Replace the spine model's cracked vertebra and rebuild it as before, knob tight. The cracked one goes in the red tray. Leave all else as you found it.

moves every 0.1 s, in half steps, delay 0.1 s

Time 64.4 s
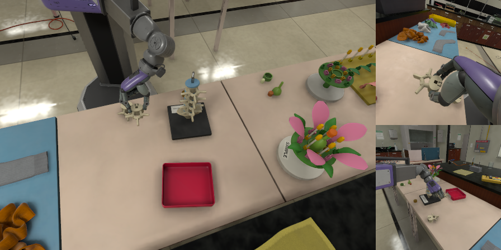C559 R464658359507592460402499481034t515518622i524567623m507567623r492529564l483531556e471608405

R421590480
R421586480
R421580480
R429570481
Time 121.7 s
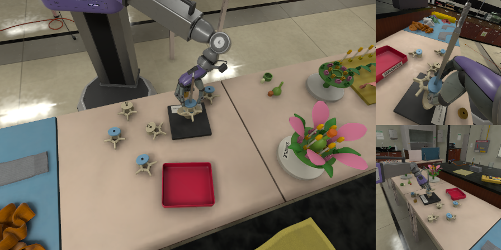C559 R514662372507591460402500483046t515513622i524575623m507573623r492531578l482532570e515613414

Rr500499496
Rt500510499i499494500m499490498r500499496l502500496
R497496501r500499496l501499496
R497482501t500511499i500494500m500490498r500499496l501499496
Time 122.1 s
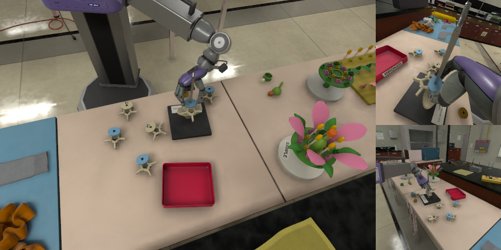C559 R514662373507591460402500483042t515516622i523574623m506573623r492530574l483531565e515613414

R499464502t500512498r500499496l501499496
R500438500r500499496l501500496
R500416500r500499496
R498400499r500499496l500500498
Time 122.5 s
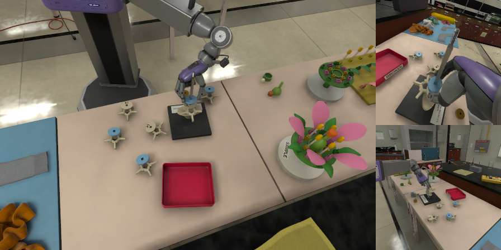C559 R514655373507591460402500483042t515516622i524573623m507573623r492529569l484530560e515608414

R497394501t501511498r500500496l500500498
R497392501
R499392502
R500396500i499496499r500500497l500501500
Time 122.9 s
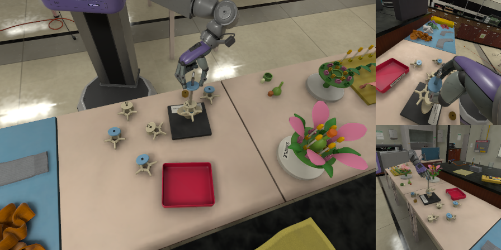C559 R514635373507591460402500483042t515516622i524573623m507572623r492528566l483530557e515592414

R498398499
R488414497
R473436492500496500500
R442470483500484500500
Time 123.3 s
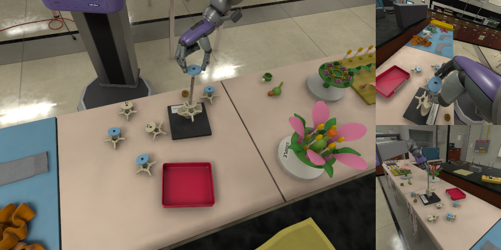C559 R513618372507591460402500482042t515516622i523573623m507572623r492528564l483531557e515576414

R416500473500472500500
R400534468497462501500
R405560468497458501500
R418580472500456500500
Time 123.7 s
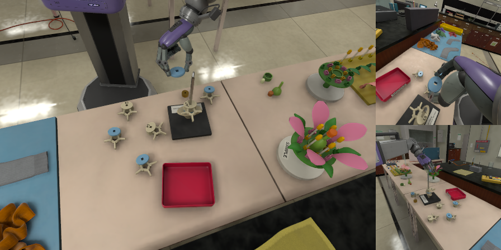C559 R498619367514591462406500465042t515516622i523573623m507572623r492528564l483531557e498575414

R429592472500454500500
R439598475500454500500
R445604477498454499500
R452608480500456500500
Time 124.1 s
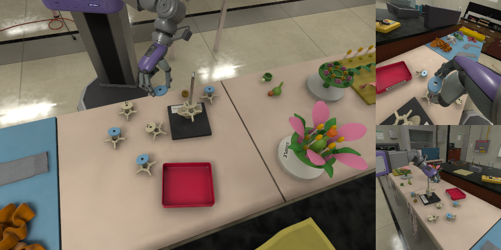C559 R486636362525592468421500439042t515516622i523573623m507572623r492528564l483531557e477589415

R455610482500456500500
R461612485500454500500
R466612487498454499500
R474616490500456500500
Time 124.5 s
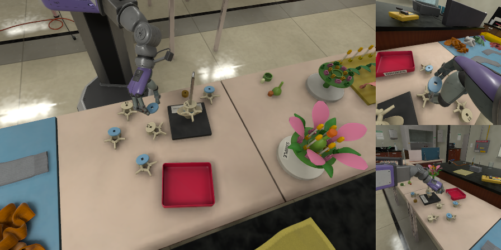C559 R478657359533592476442500418042t515516622i523573623m507572623r492528564l483531557e460606414

R480614491501458498500
R487598494501468498500
R491580496500480500500
R496556500500492500500
